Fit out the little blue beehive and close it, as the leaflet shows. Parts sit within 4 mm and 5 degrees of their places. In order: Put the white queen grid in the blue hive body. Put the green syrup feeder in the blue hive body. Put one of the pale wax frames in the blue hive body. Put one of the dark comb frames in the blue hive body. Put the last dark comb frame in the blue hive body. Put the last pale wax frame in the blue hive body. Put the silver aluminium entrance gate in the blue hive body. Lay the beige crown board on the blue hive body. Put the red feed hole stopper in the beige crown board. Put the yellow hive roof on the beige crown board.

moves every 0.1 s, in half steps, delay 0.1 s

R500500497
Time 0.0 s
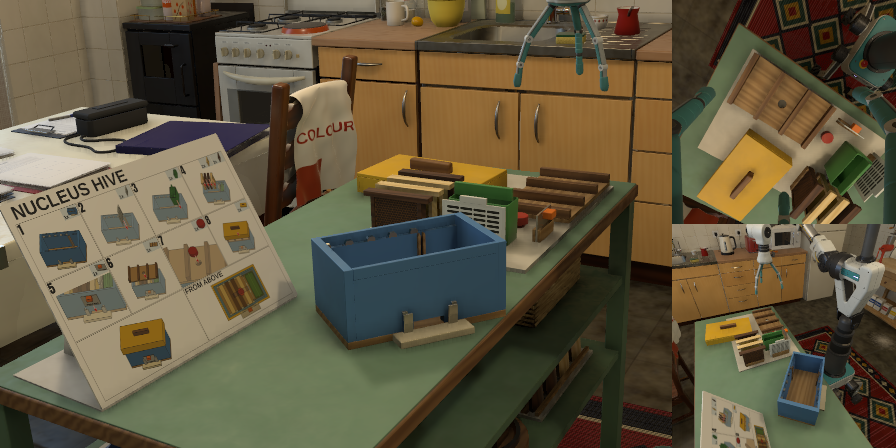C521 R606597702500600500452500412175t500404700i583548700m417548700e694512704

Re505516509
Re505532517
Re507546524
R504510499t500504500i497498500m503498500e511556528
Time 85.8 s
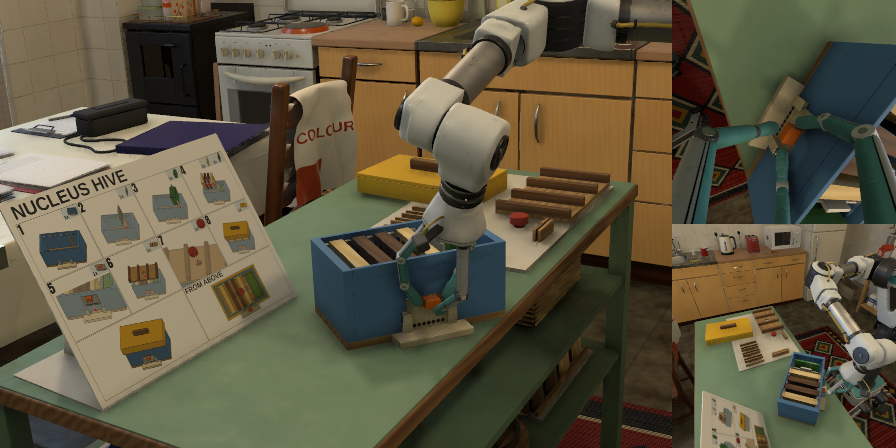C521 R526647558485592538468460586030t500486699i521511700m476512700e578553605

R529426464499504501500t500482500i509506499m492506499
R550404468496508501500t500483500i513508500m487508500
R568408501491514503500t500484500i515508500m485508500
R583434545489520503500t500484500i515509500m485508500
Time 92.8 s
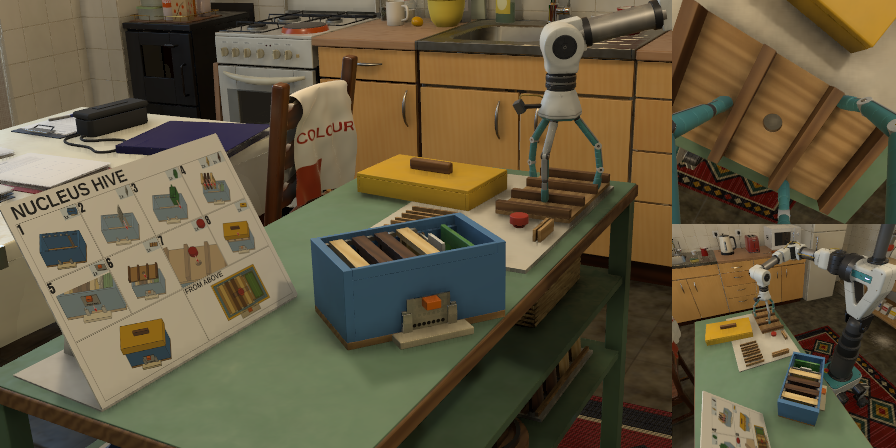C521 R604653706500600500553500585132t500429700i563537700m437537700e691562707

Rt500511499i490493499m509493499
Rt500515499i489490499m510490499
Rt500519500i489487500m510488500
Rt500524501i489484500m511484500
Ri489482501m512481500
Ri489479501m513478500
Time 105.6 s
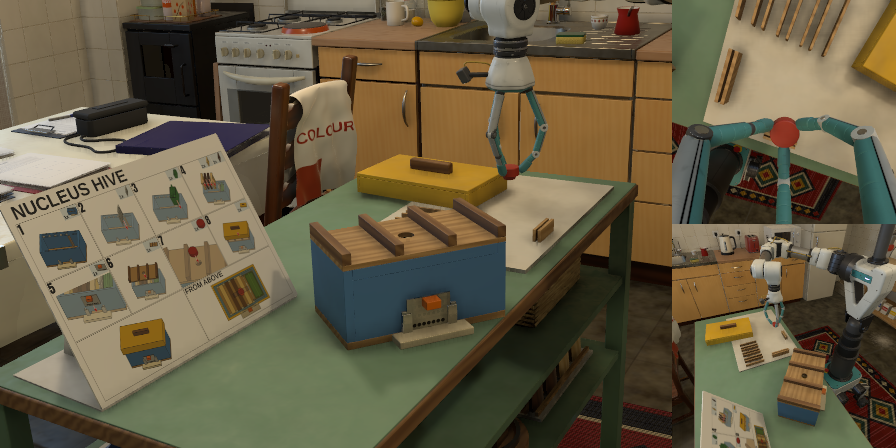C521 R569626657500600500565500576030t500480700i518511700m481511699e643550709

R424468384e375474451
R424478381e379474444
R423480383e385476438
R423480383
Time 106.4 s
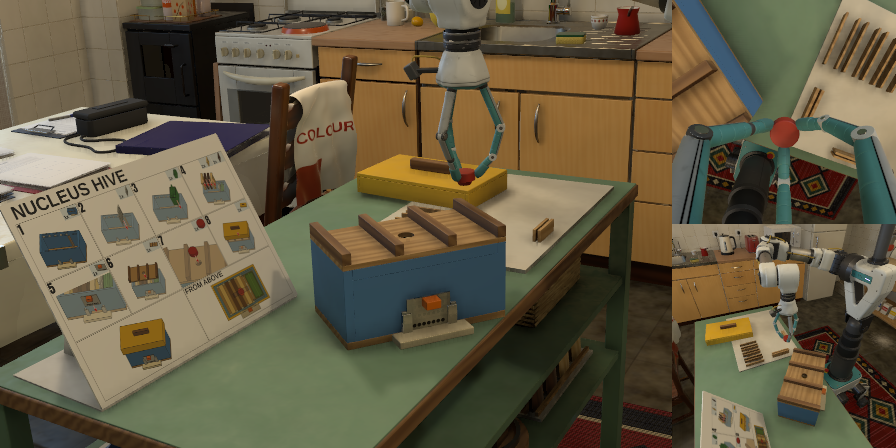C521 R543616619501600501565499576030t500480700i518511700m481511699e602541688

R423482383
R423482383
R423482383
R426488383e433490387
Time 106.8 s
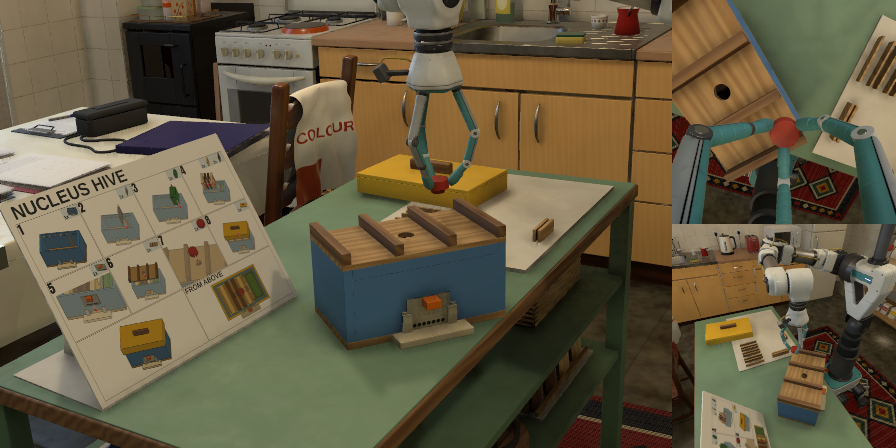C521 R530613600501600501565499576030t500480700i518511700m481511699e587540671

R429496388
R445520414
R464540443
R485542473
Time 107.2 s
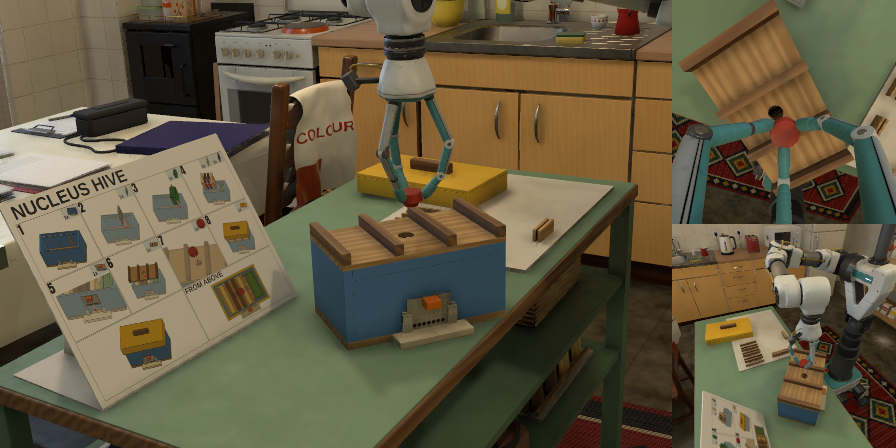C521 R519613583501600501565499576030t500480700i518511700m481511699e576539653

hold
hold
hold
hold
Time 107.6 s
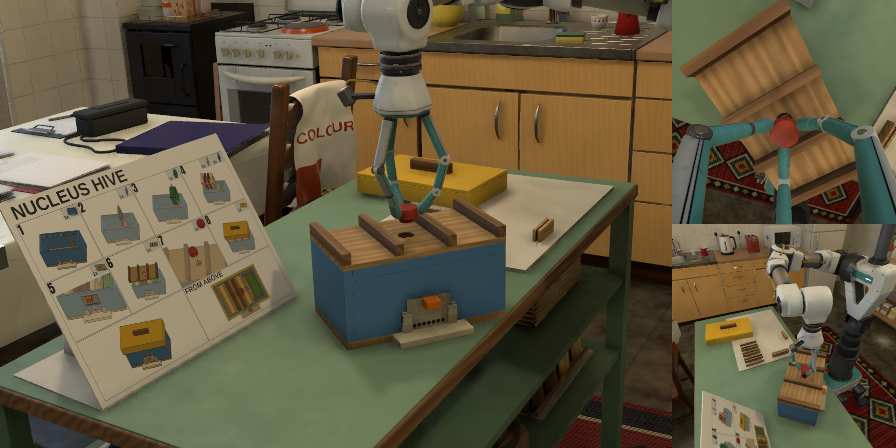C521 R518618581500600500565500576030t500480700i518511700m481511699e574542650

R500514497501500501500
R499526496
R499532496
R500530497
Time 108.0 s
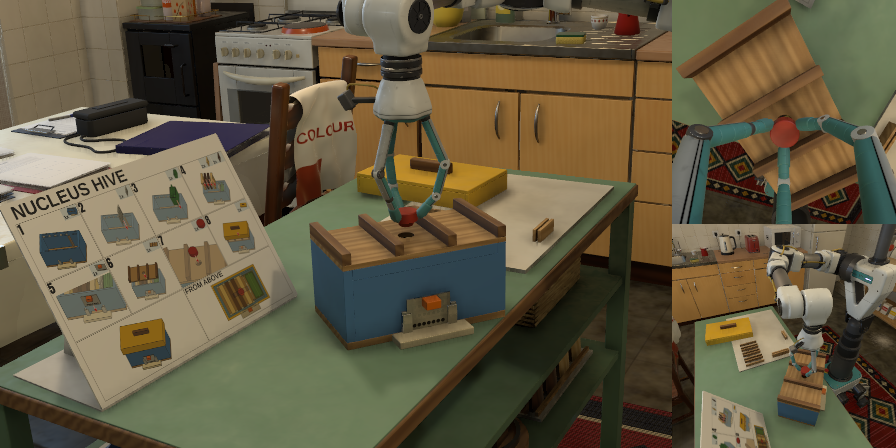C521 R518620581500600501565500576030t500480700i518511700m481511699e574543650

R501526499
R501522499
R500518497
R500514497
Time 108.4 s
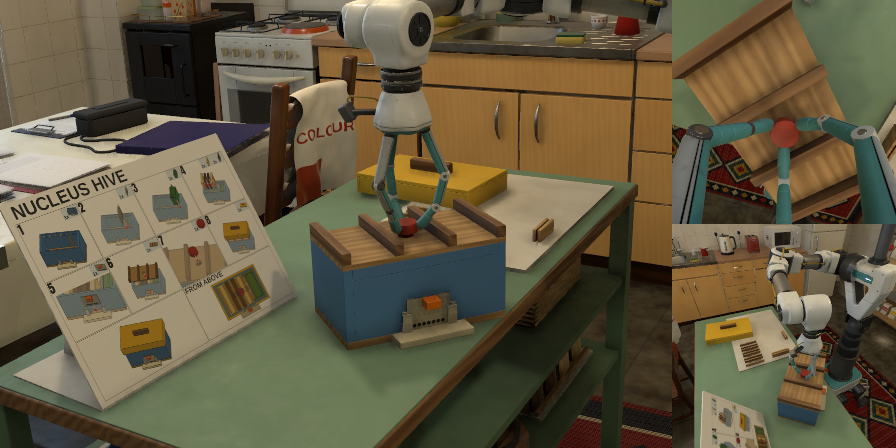C521 R518624581500600501565500576030t500480700i518511700m481511699e573545650

hold
R501506499
hold
hold
hold
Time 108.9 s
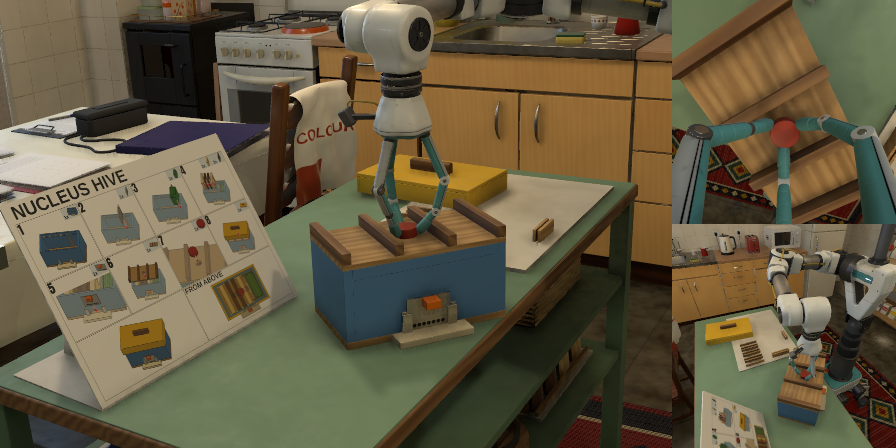C521 R517625581500600501565500576030t500480700i518511700m481511699e573546650

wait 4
R503504497t500488500i507504500m493504500
Rt500487500i511506500m489506500
Rt500486499i513508500m487508500
R500502497t500495500i503502500m494504501
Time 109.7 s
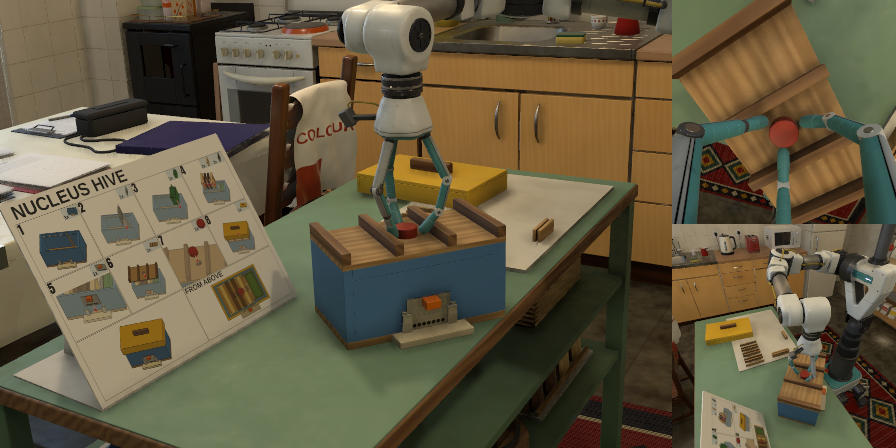C521 R518625581500600501565500576044t500471699i526516700m477512698e573546650

Rt500497501i495497500m495506502
Rt500499503i493496500m496508504
Rt500501504m498508504
Rt500501503m498508503
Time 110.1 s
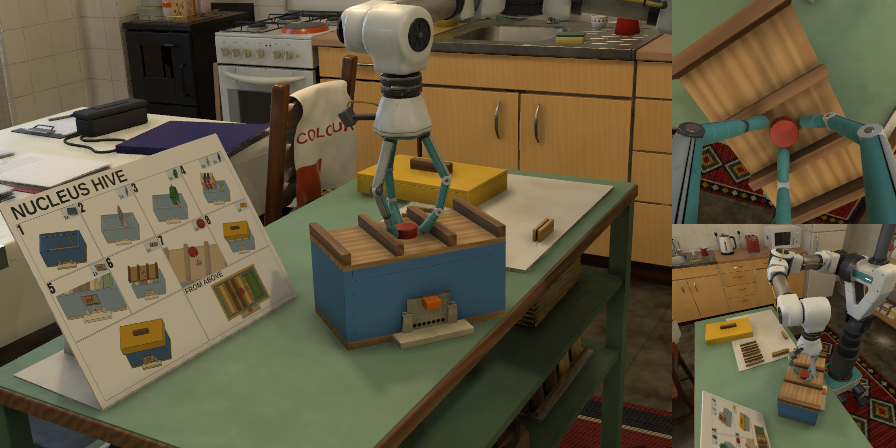C521 R518625581500600501565500576042t500472700i524514700m476513700e573546650

R501504499t500501501m499507502
hold
hold
Rt500496496m500496496
Rt500493496m497496496
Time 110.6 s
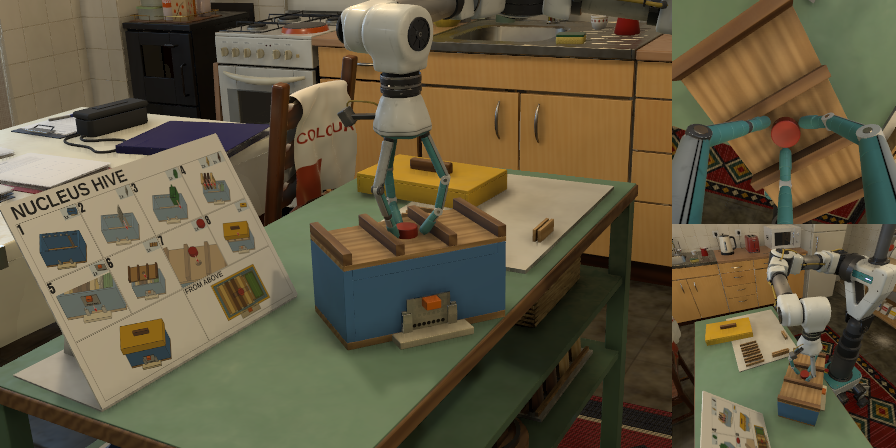C521 R517625581500600501565500576041t500474702i523514700m477515702e573546650

R501504499501500501500t500493496m496496496
Rm499500500
Rt500498501m501503503
Rt500500504m505505504
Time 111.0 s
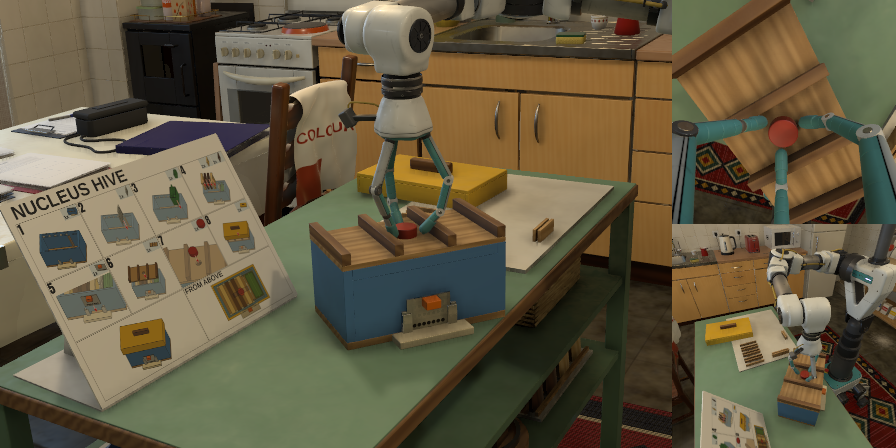C521 R518626581500600501565499576043t500471696i523514700m475510697e573546650

Rm506507503
Rm504508503
Rt500499502m499507502
R501502499m493504500
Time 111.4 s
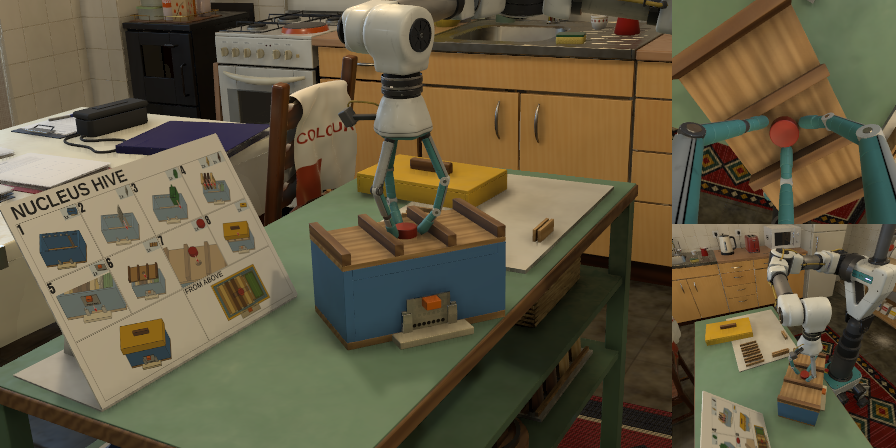C521 R518625581499600501565500576039t500472700i523514700m482515701e573546649

hold
hold
hold
R504480513
R506464533
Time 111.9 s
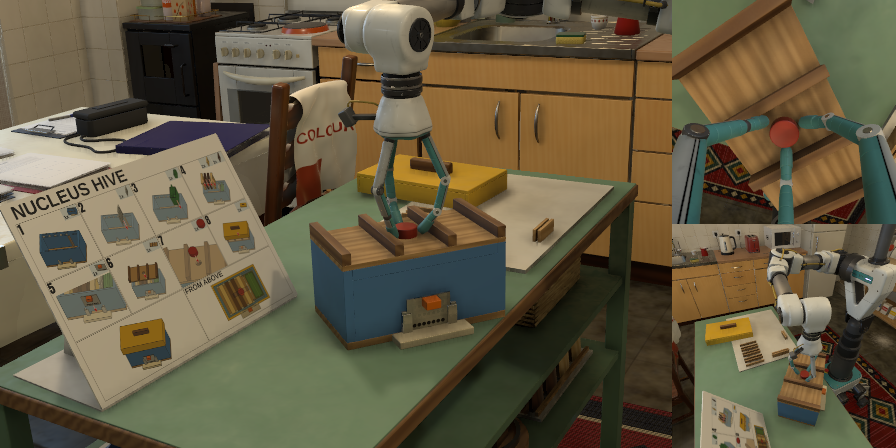C521 R518625581499600501565499576040t500472701i523514700m480515700e573546650

R511466572
R518486605500498500500m499496498
R522506629m501495498
R519514618m501497499
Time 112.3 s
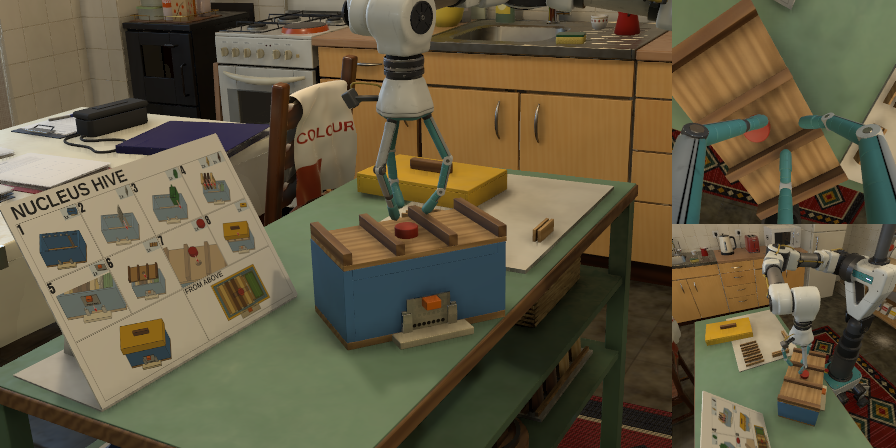C521 R519621593499600501565500576043t500471702i523514700m476514700e577543658

R514510575
hold
hold
hold
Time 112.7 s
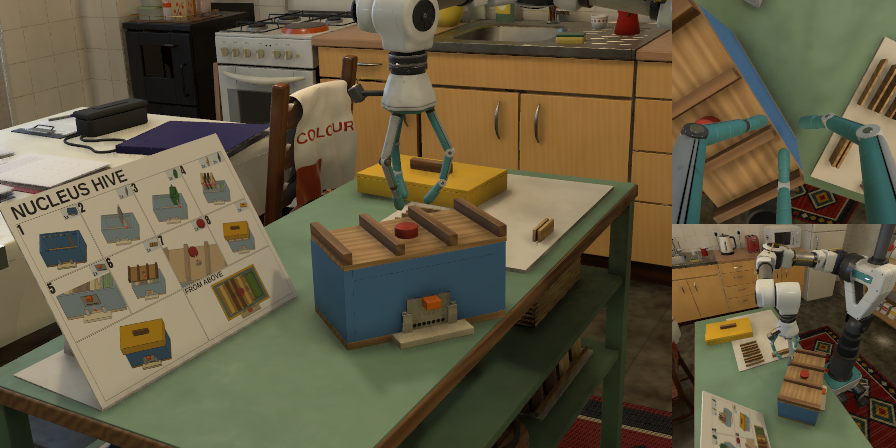C521 R522622606499600501564500577042t500471702i523514700m477513699e584544669

R504476513
R506456535
R513460574
R518486605
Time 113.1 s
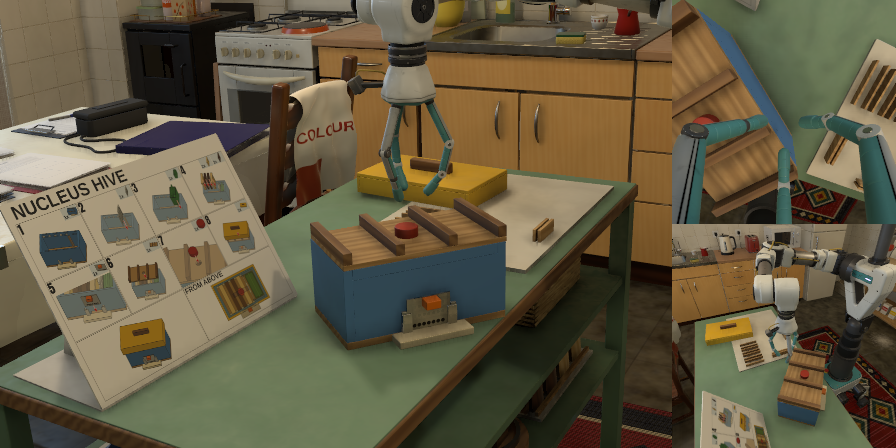C521 R522618609499600501564499577042t500471702i523514700m477513699e585543670

R522510626500498500500
R523522636
R523524636
R523524636500498500500
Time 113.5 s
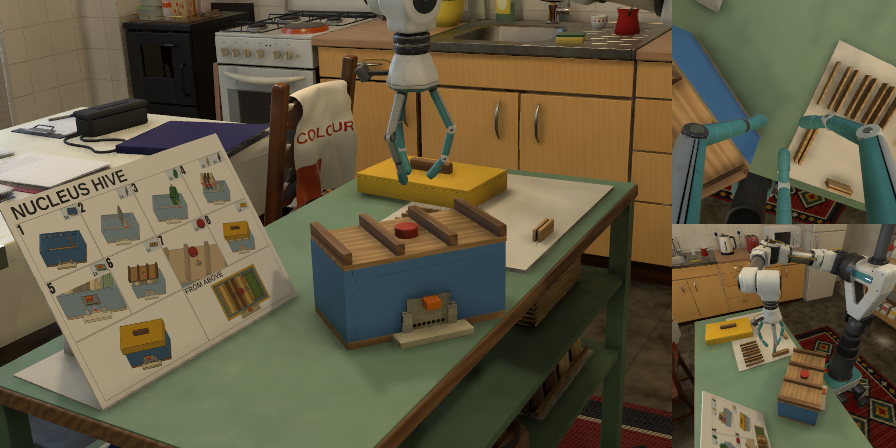C521 R525619630499600501564500577042t500471702i523514700m477513699e595544682

R524524635
R524524635e568514554
R523524636501498499500e564512546
R521524635e561512541
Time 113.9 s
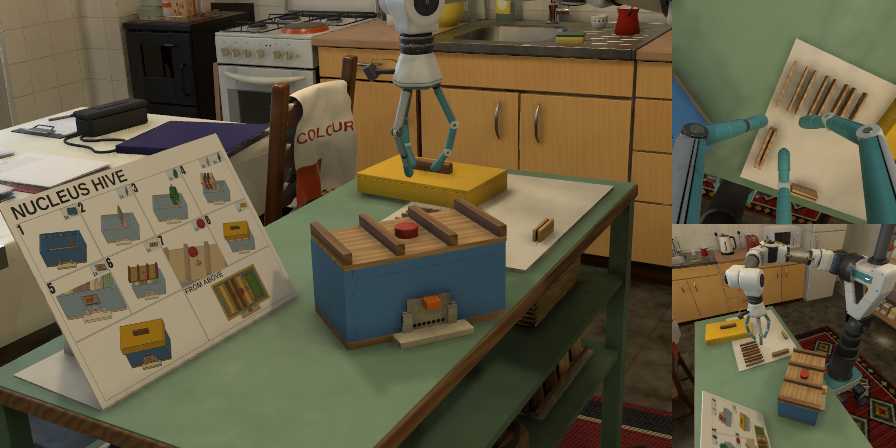C521 R529622653499600500563500578042t500471702i523514700m477513699e607547693

R521524635
R521524635
R523524636500498500500
R523524636
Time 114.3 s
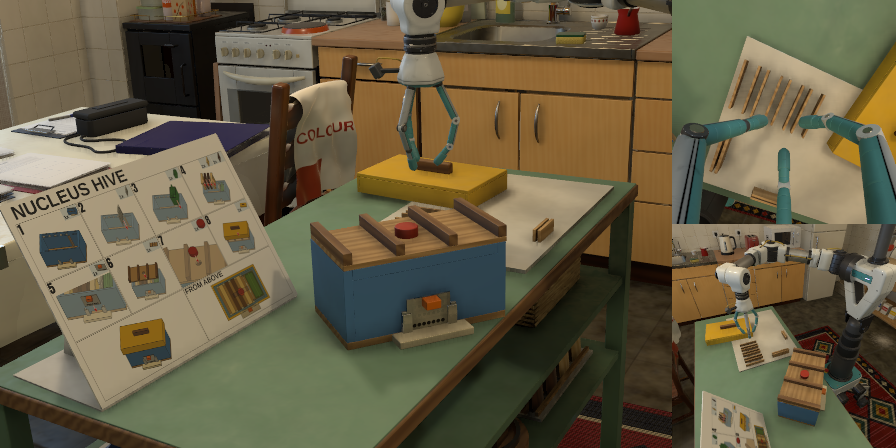C521 R533626676500600500562500578042t500471702i523514700m477513699e617549699

R523524636
R523522636
R521524635
R523524636501498499500
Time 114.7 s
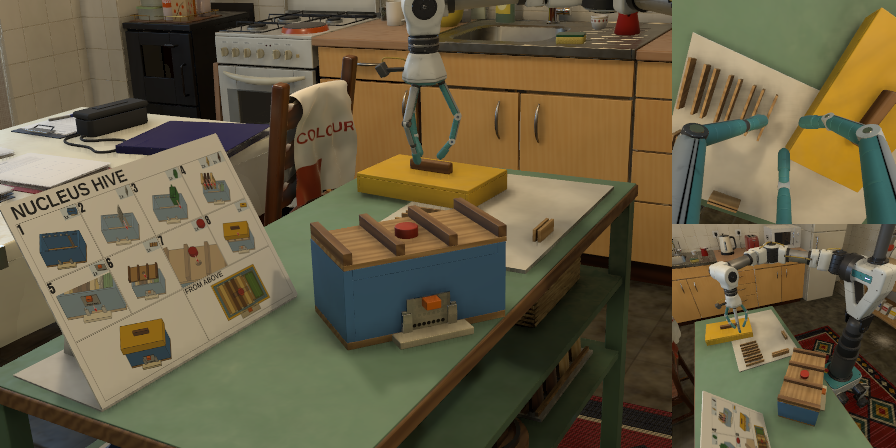C521 R536630699500600500562500579042t500471702i523514700m477513699e625553703

R521524635
R523522631
R520520614
R517516592501498501500
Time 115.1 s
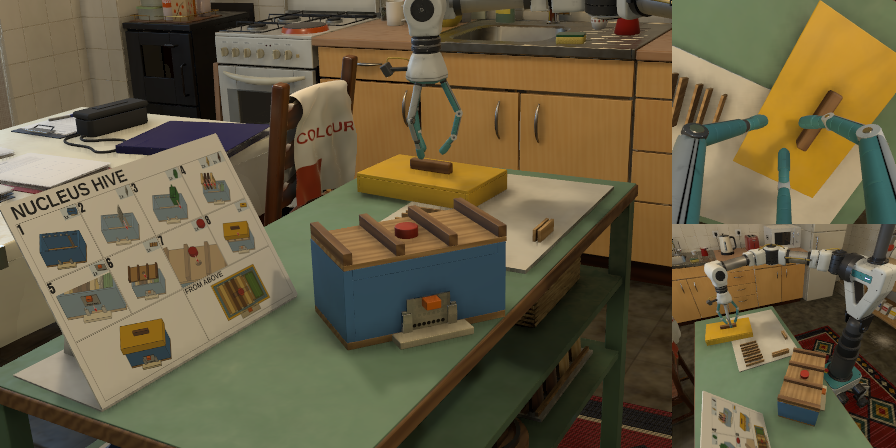C521 R540634722501600499561500579042t500471702i523514700m477513699e627556705

R510510557
hold
hold
hold
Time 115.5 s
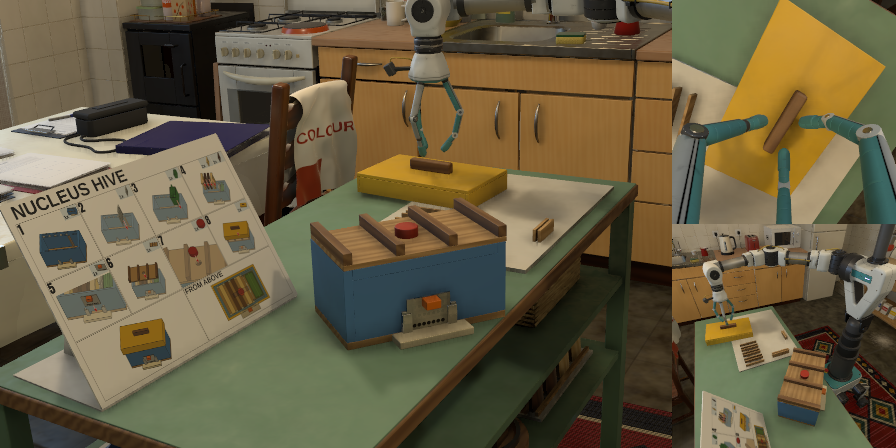C521 R541636732500600499560500580042t500471702i523514700m477513699e627558705

hold
hold
hold
R501498496
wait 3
R501510496t500501498i501500500e493500498
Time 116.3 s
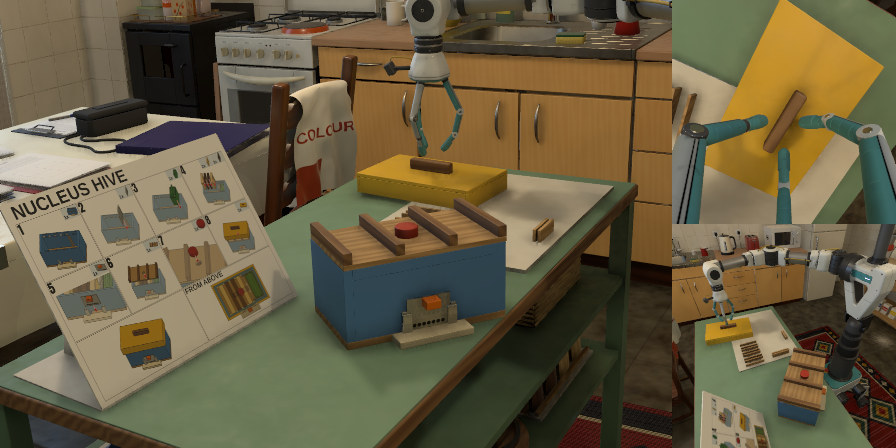C521 R541636731500600500560500580042t500471702i523514700m477513699e627558705

R501524496t500496498i505502500m495503501
R501542496m495503500
R501550496
R501546496
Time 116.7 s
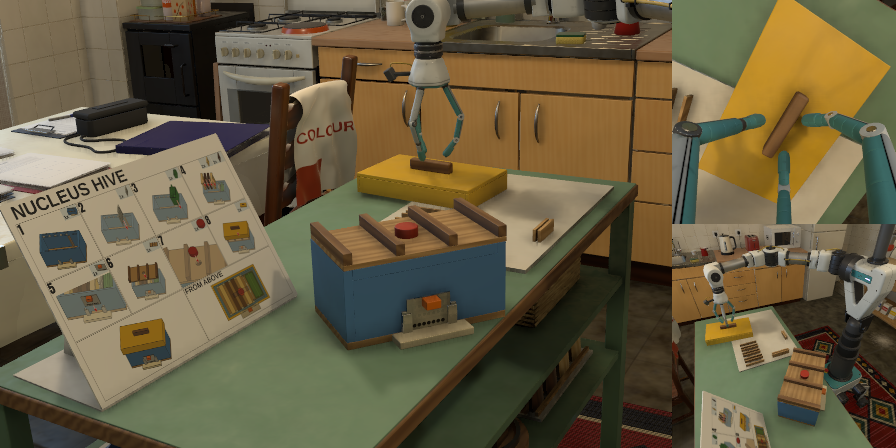C521 R541640731500600500560500580051t500467700i527516700m472516700e627558705

R501532496
R501518496
hold
hold
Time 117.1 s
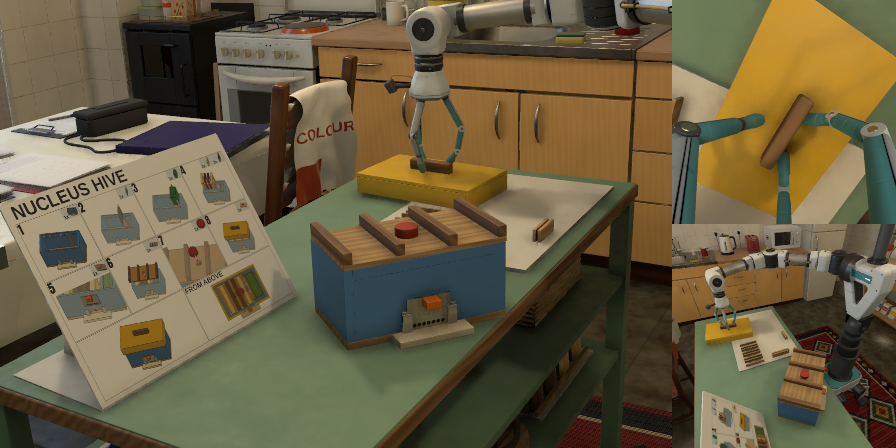C521 R541645731500600500560500580052t500467700i528516700m472516699e627561704

hold
Rt500513499i489494499m511494500
Rt500513500
Rt500513501i487492499m511493500
Rt500511500i488491498m511492499
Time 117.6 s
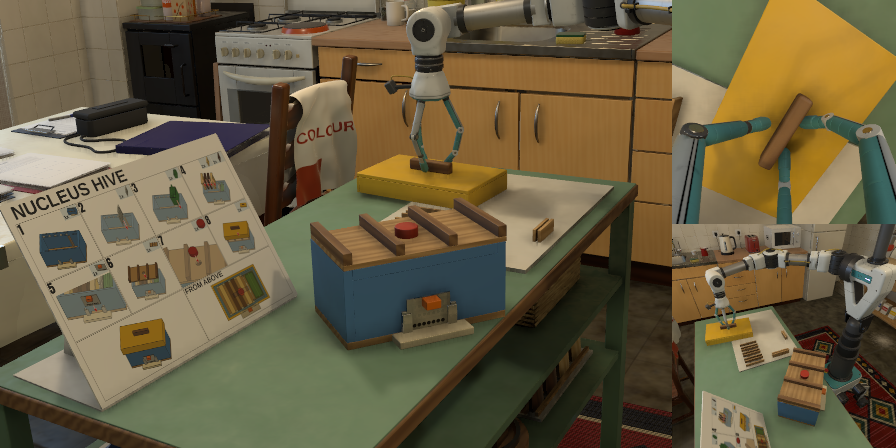C521 R541645731500600500560500580034t500478699i520513700m479513700e627561704

Ri489492499m510492499
Rt500513498i494493499m507493499
Rt500518496i499494499m502494498
Rt500520494i504495498m498495497
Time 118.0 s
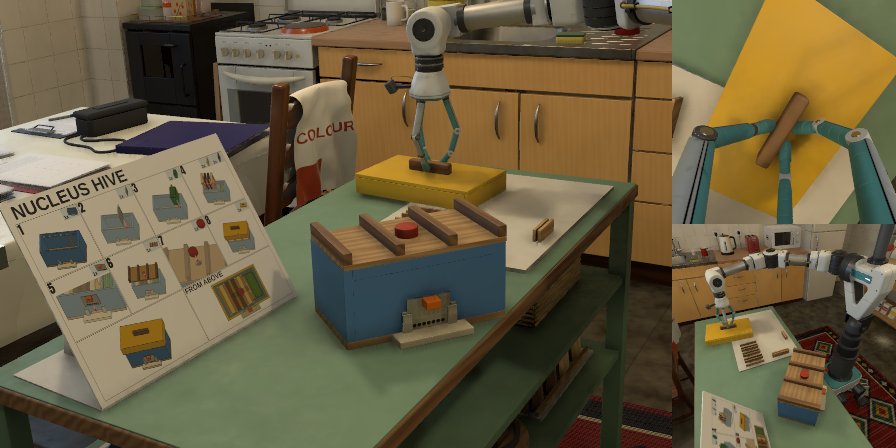C521 R541645731500600500560500580019t500483701i512509700m487509700e627561704

Rt500524492i509495497m494495496
Rt500524491i512493496m491494496
hold
hold
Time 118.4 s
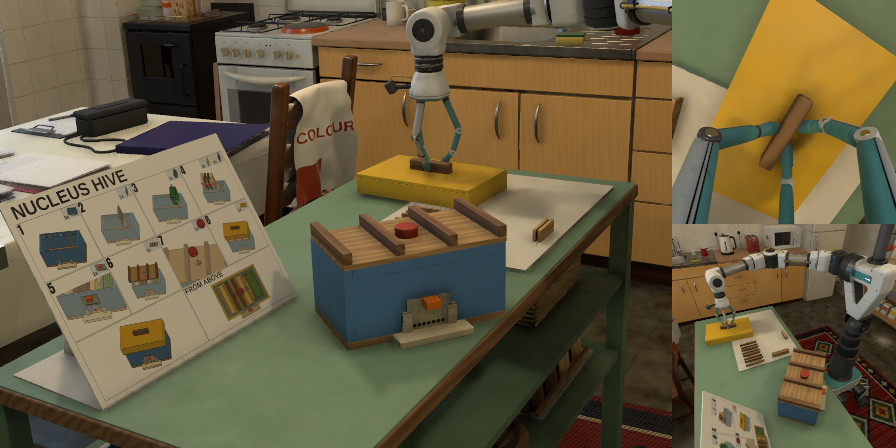C521 R541645731500600500560500580025t500488700i518514698m483514697e627561704

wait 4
R500496497
hold
hold
hold
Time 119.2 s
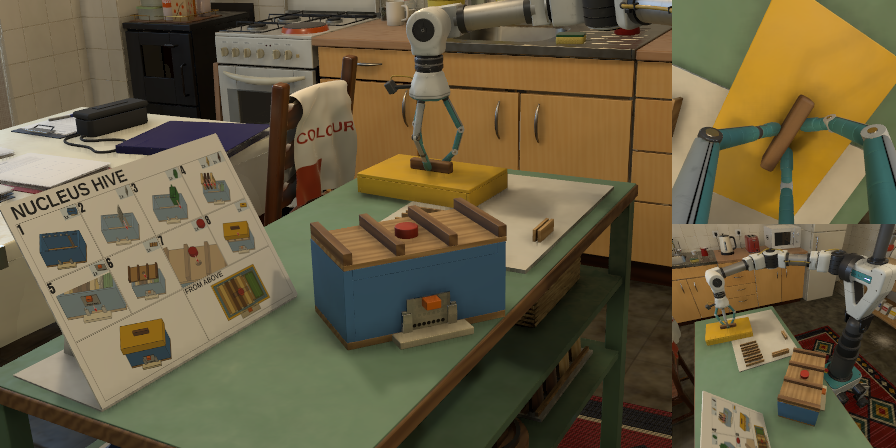C521 R541645731500600500560500580028t500490700i521515697m481515696e627561704

R500462492
R499428482500498500500
R494400453500492500500
R490398421501486499500
R485418389501480499500
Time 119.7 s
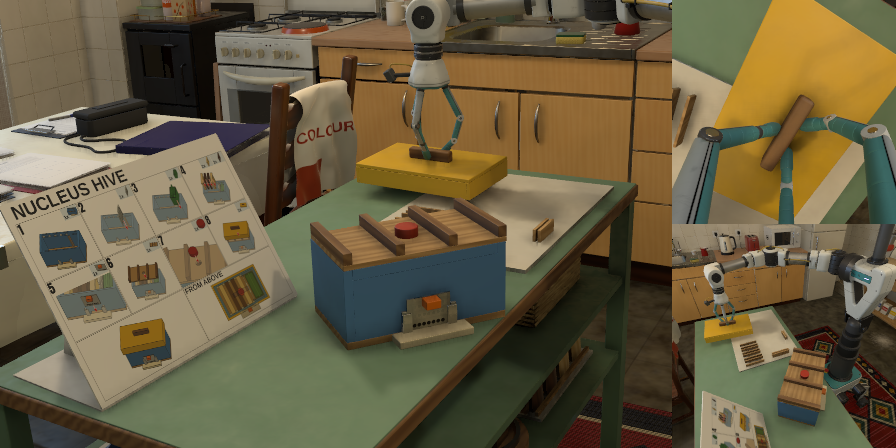C521 R541637729500600500559500580027t500489700i521515697m481515696e628557705

R481438371500476500500
R481454360500474500500e487474493
R481460357500474500500e478472488
R480460355500474500500
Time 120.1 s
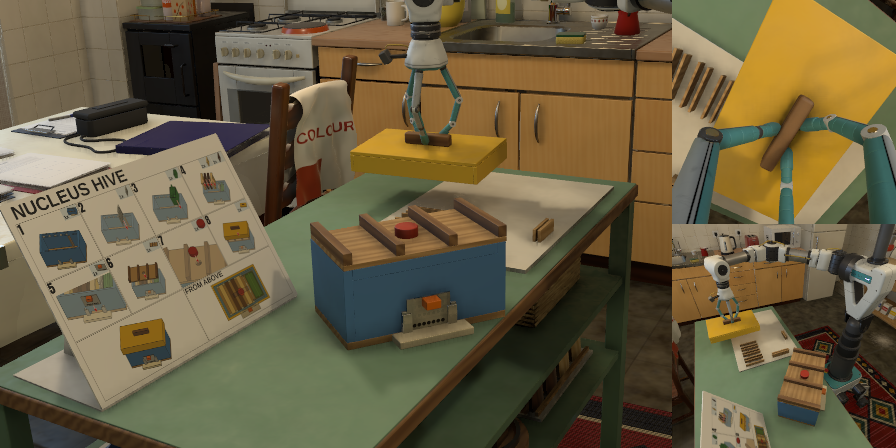C521 R538625710500600500549500587027t500489700i521515697m481515696e628552704

R480462355499474499500
R479462357499474499500
R480464358499474499500
R480462358500472500500
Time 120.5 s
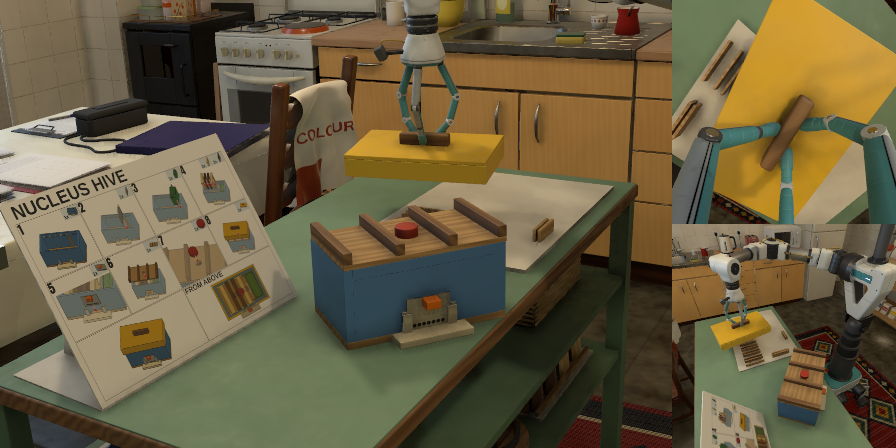C521 R534619686500600501535499594027t500489700i521515697m481515696e622547701

R481462357499472501500
R480462355499474501500
R480462355500474500500e439476456
R480462355500474500500e436474451
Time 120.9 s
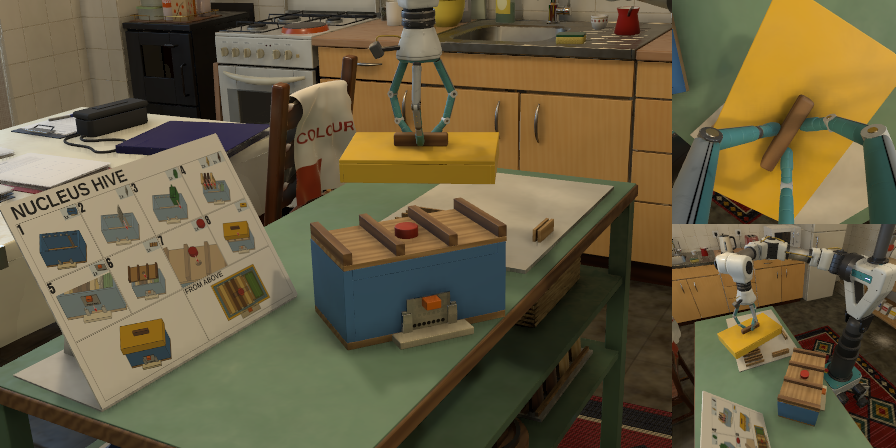C521 R531613663500600500520500598027t500489700i521515697m481515696e613544696

R480462358500474500500e436468445
R480462358499474499500
R480462358497472500500
R480462355499472501500
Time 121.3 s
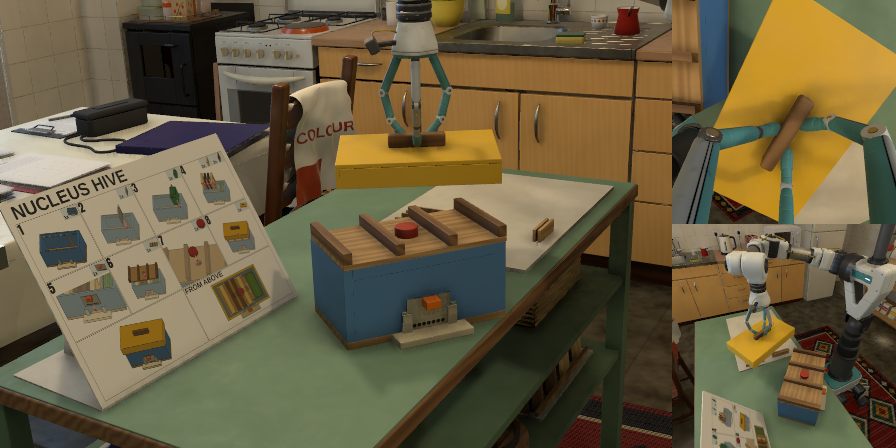C521 R527607640500600501505499600027t500489700i521515697m481515696e602539687

R480464355499474501500
R480462355500474500500
R480464358500474500500
R480462358500474500500
